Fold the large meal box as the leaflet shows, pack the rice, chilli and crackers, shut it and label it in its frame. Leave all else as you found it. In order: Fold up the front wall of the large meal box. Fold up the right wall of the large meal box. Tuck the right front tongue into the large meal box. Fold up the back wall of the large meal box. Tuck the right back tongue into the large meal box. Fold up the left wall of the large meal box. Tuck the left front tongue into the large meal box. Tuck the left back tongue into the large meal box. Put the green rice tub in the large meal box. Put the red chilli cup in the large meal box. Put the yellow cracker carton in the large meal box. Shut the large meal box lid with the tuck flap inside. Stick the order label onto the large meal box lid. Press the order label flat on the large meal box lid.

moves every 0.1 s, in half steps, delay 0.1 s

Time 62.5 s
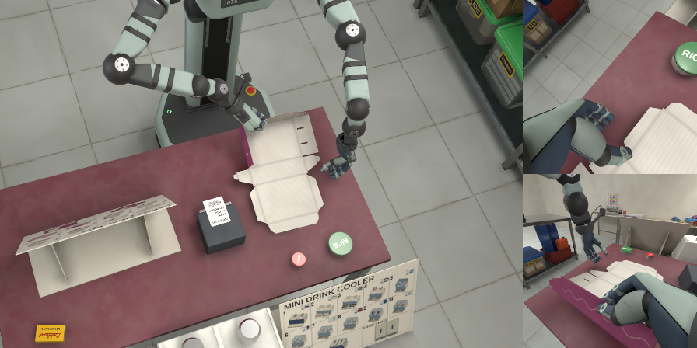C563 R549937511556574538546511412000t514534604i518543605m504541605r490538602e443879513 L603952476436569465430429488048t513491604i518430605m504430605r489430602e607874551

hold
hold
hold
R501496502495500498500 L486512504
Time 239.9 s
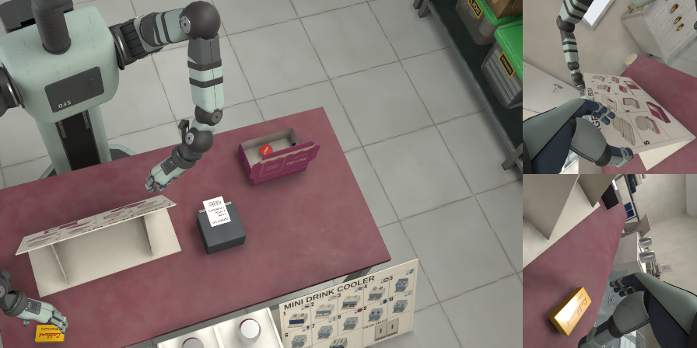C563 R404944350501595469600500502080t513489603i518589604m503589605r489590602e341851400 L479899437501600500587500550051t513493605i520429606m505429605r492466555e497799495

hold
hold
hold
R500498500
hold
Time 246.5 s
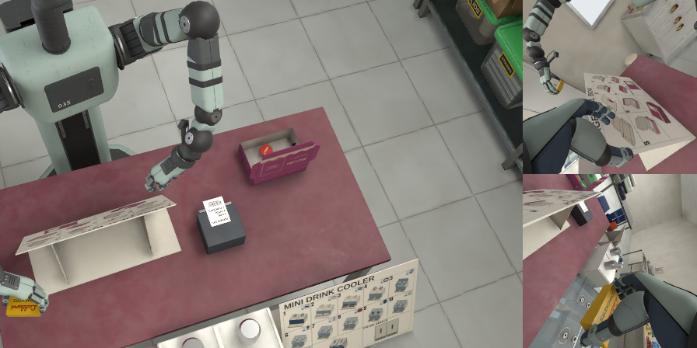C563 R403886350501595469600500503073t513495605i518581605m503581605r490581602e332825411 L478899437501600500587500550051t513493605i520429606m505429605r492466555e497799495

Rt501507501r499497500 B498507499
R503498505 B496514498
R504496509 B495521496
B494529495
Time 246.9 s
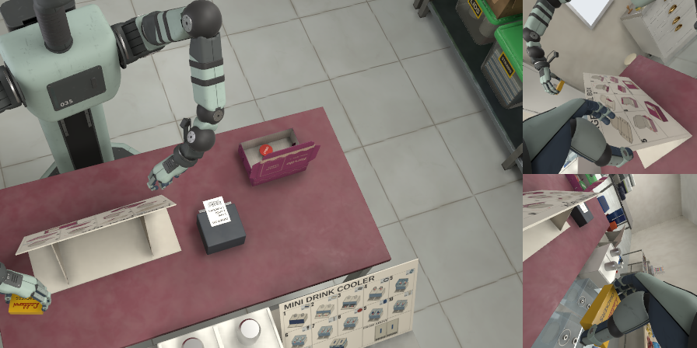C563 R405887352501595469600500503072t514496605i518581605m503581605r489580602e334825414 L480899439501600500587499549051t513493605i520429606m505429605r492466555e500799497

B492536494
B490542494
Rt498506502r501497500 B488548493
B488553491
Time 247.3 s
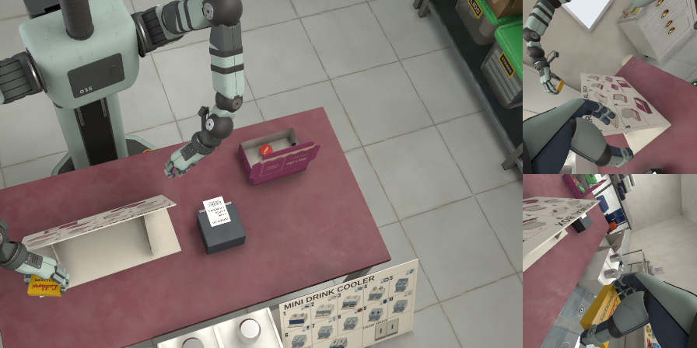C563 R415887364500595469600500501072t514496605i518581605m503581605r489580602e344824425 L492899449501600500588500548051t513493605i520429606m505429605r492466555e511799505

B487558490
B486561490
B485565490
B484567489
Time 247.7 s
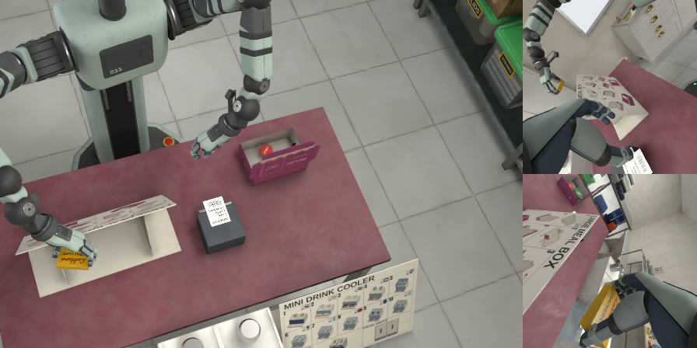C563 R430887382499595469600500498074t513494605i518581605m503581605r489580602e360825444 L509899464501600500589499545051t513493605i520429606m505429605r492466555e529799519

B484569489
B484570489
B484570489
B484569489
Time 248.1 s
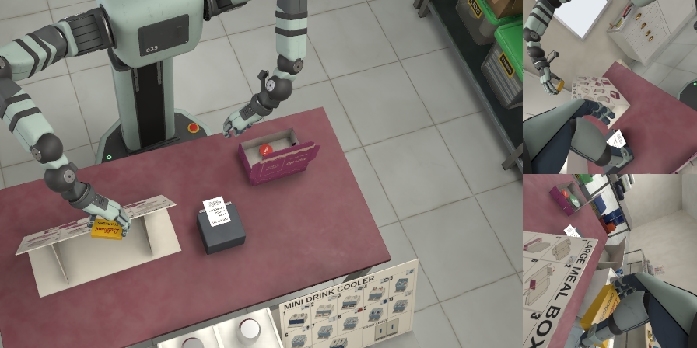C563 R448886402498595469600500495074t513494605i518581605m503581605r489580602e380825466 L531899482501600500591500542051t513493605i520429606m505429605r492466555e552799536

B485568489
B485566489
B486562490
B486558491
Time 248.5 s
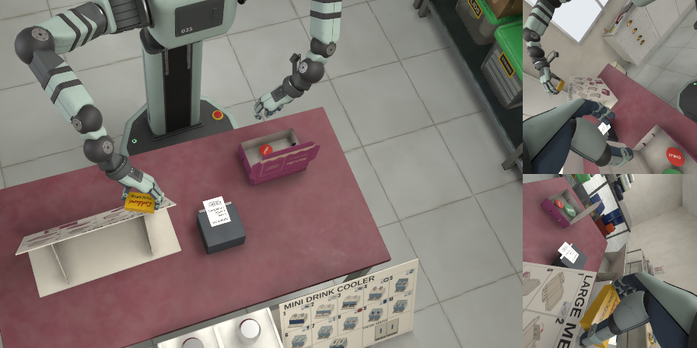C563 R469886423497595469600500491074t513494605i518581605m503581605r489580602e406825492 L555899500500600500592500539051t513493605i520429606m505429605r492466555e580799555

B487553491
B489548492
B490543493
B492536494
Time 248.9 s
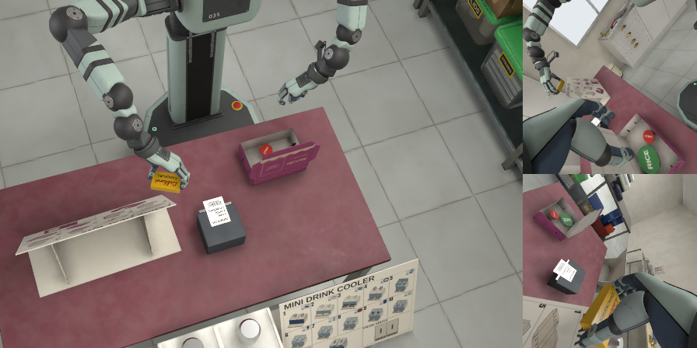C563 R483886437496595469599500489074t513494605i518581605m503581605r489580602e422825507 L570899511500600500593500536051t513493605i520429606m505429605r492466555e597799565

B493529495
B495522497
B496515498
B498508498
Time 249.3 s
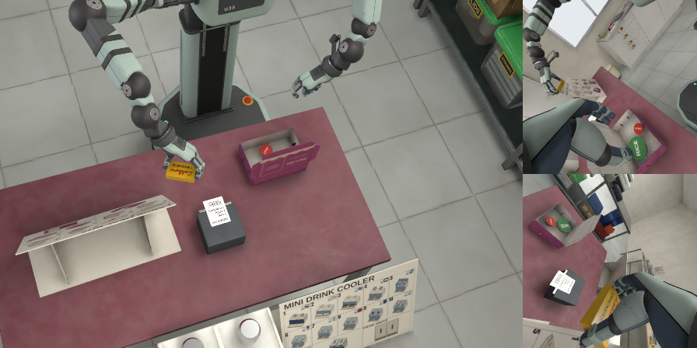C563 R490886442496595469599500488074t513494605i518581605m503581605r489580602e428825513 L578899516500600500593500536051t513493605i520429606m505429605r492466555e604799570

hold
hold
hold
hold
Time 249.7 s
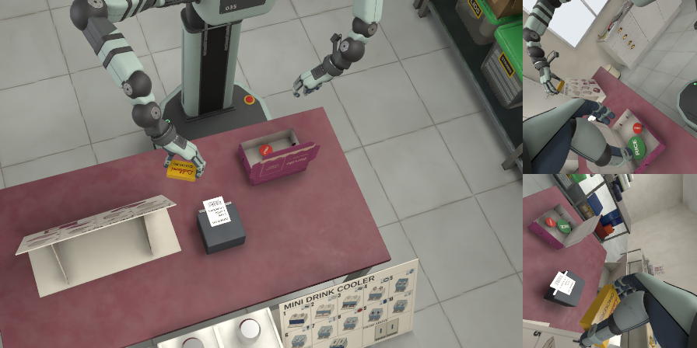C563 R490887443496595469599500487074t513494605i518581605m503581605r489580602e430825515 L578899516501600500594500535051t513493605i520429606m505429605r492466555e606799571

hold
hold
Li499499500m500499500
Lt500505500i499494500m500496500r500501505
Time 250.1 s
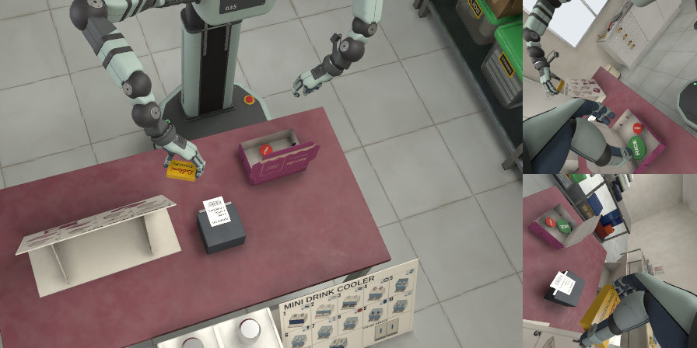C563 R490886443496595469599500487074t513494605i518581605m503581605r489580602e429825515 L578899517501600500594500535051t513493605i520429606m505429605r492466555e606799571

Lt500511500i498488500m500490500r499498524
Lt500516499i498487499m499485500r498474544
Lt500514499i498488499m498485500r498450542
Lr499450524
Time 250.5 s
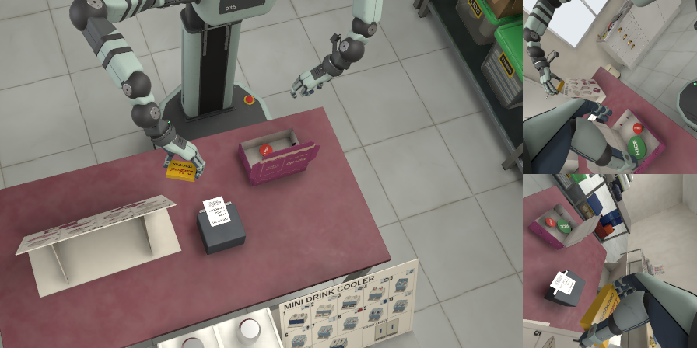C563 R490887443496595469599500487074t513494605i518581605m503581605r489580602e429825515 L578899516501600500594499535075t513505604i518417605m505418606r491458589e606799571

Li500496499r499465505
Lr500483498
hold
Lt500496501i500503501r500498499
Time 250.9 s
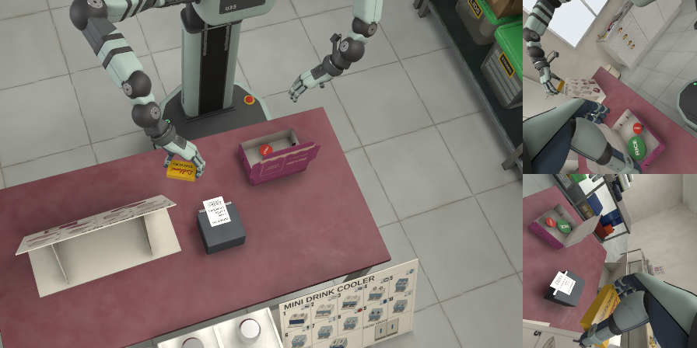C563 R490887443496595469599500487074t513494605i518581605m503581605r489580602e429825515 L578899517501600500594500535081t513510603i518411604m503411606r489412603e606799571

R516518521500506500500 L507504497503492507500t500492501i500508501m500504499r500504500
R538544544500514500500 L514508487508482518500t500489501i500511501m500507500r500508500
R554560559500518500500 L520512482513476523500t500488501i500512501m500510500r500511500
R557562562500520500500 L523514483514474525500t499488500i500511500m500511500r500511500
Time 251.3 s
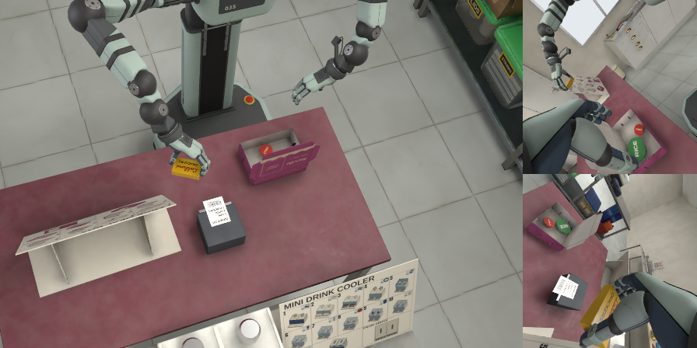C563 R495893448494595470598500481074t513494605i518581605m503581605r489580602e429826515 L579900514492600504590505543071t513502604i518420605m503415605r490416602e610802570

R555562563500520500500 L521514484514472525500t499488500i500511500m500512500r500511500
R552562564499518498500 L518512483514472525500t500489500i500510500m500512500r500511500
R552562564499518498500 L518512483512474525500t500489500i500510500m500511500r500512500
R550562561500520500500 L518514483512474525500t500496500i500505500m500511500r500510500
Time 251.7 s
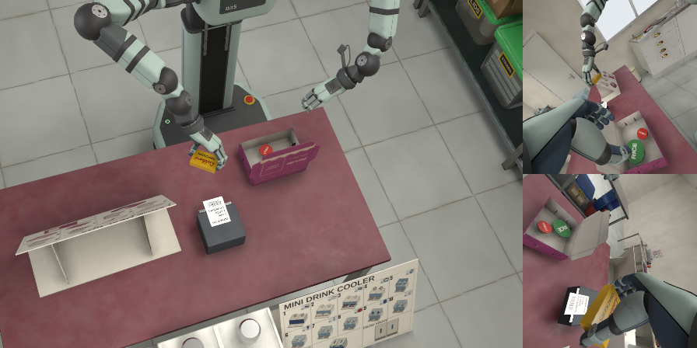C563 R507907461490595471594500467074t513494605i518581605m503581605r489580602e432828511 L583903510472596511577515562044t513488605i518433606m503430605r490430602e620811569

R552562560500520500500 L520514482514474525500t500497500i500504500m500505500r500505500
R554564561500518500500e578518455 L520514482514474525500t500501500r500503500
R553564562500518500500 L518514483512474525500t500496499i500504499
R551562563500520500500 L518514483512474525500t500499500i500501500m500502500
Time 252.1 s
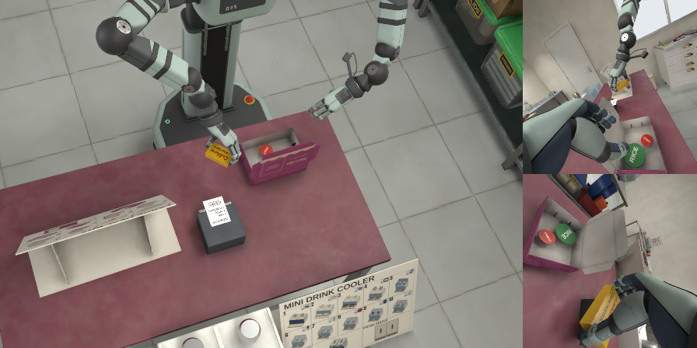C563 R518921474485595472588500453074t513494605i518581605m503581605r489580602e446829503 L587906506453587513560521577035t513485605i518438606m503437605r490437602e628822570

R555558556500520500500 L519514485513474523500t500498500i500501500m500501500
R558558550502518499500 L517514485513474523500t500495499i500503499m500503499
R567554540500518500500e633548487 L517512484512474525500t500499500i500499500m500501500
R575548529500520500500i500497501m500499501r500497501 L517514484514472525500i500499500
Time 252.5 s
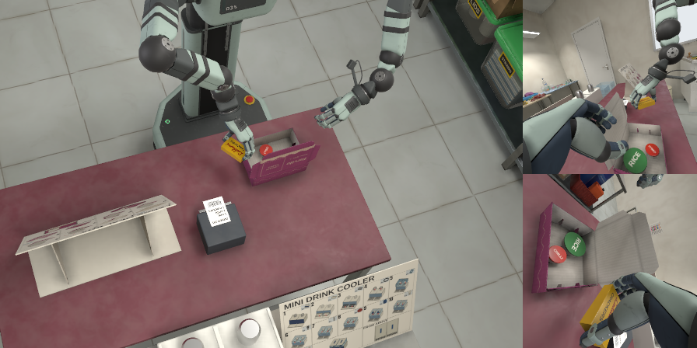C563 R530934485481595475581501441074t513494605i518581605m503581605r489580602e471835496 L591909502436576509539522589028t513481604i518441605m503438605r490438602e634832571

R584542521499520498500 L515516484513472523500
R586538515499520498500 L515514484513474523500
R562524511500514500500t499507501r500498500 L515512484514474525500t500501500
R525508506500506500500 L515514484514474525500
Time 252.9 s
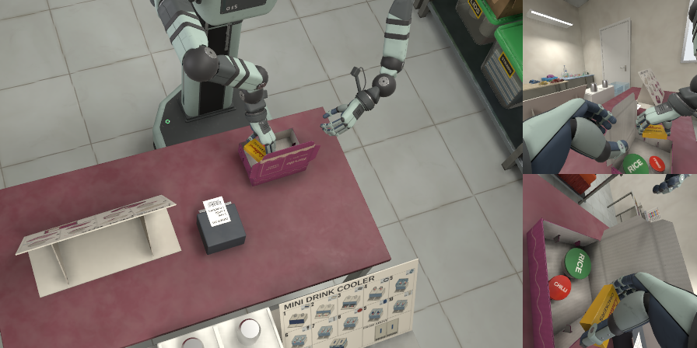C563 R549943489478595478572500430074t513495605i518581606m503581606r489580602e498846498 L594912498422562502517518597030t512482604i518439605m503439605r490438602e638842573

L512514483512474525500
L510514482511474524500
L512514483513472523500
L516514486514472525500
